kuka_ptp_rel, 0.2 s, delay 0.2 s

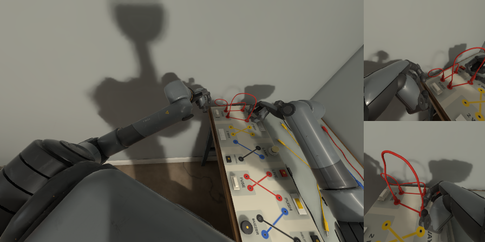R joints 37 30 -31 86 61 -63 29, 655 -66 870, -26 50 -83, 94 31 -11, 0, tips 17 34 108, 25 55 108, 6 45 64, -14 42 57. L joints 10 39 -25 124 22 -64 75, 581 125 923, 17 -53 -83, -95 -30 0, 10, tips 17 -28 107, 26 -65 109, 6 -43 75, -13 -40 66. Torso joints 641. Base. Head 28 52. Camera 132 14 1392, 53 30 -79, 47 -88 -2

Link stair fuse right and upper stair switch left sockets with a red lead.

R: PTP_REL {A1 -0.27, A2 0.35, A3 -1.03, A4 1.57, A5 -3.35, A6 0.06, A7 1.16}
L: PTP_REL {A1 -0.01, A2 -0.01, A3 -0.02, A4 0.06, A5 -0.05, A6 -0.04, A7 0.03}
L: GRIP(9.4)
